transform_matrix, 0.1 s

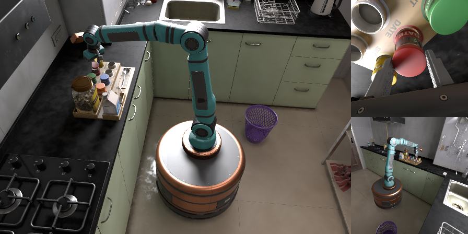R 164 685 928, 14 20 -97, -83 55 0, 49. Base. Camera -1121 21 1953, 68 9 -73, 15 -99 2
matrix: -0.538 -0.832 0.136 0.164 -0.808 0.555 0.198 0.685 -0.241 -0.004 -0.971 0.928; gripper: 0.049
base: 0.000 0.000 0.000

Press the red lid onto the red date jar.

matrix: -0.539 -0.832 0.135 0.163 -0.807 0.555 0.200 0.684 -0.241 -0.001 -0.970 0.926; gripper: 0.037
